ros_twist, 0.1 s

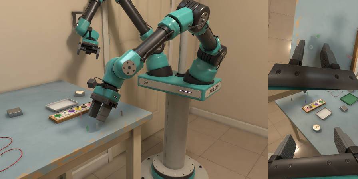R 512 -306 193, 68 61 -40, 73 -63 26, 94. L 836 112 51, 57 -4 -82, -8 -100 0, 40. Camera 1330 679 399, -74 -59 -32, -63 78 0

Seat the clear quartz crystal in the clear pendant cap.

right_twist: {linear: {x: 0.000, y: 0.000, z: 0.000}, angular: {x: 0.00, y: 0.00, z: 0.00}}
right_gripper: {position: 0.094}
left_twist: {linear: {x: -0.001, y: 0.015, z: -0.064}, angular: {x: 0.02, y: 0.01, z: -0.54}}
left_gripper: {position: 0.019}
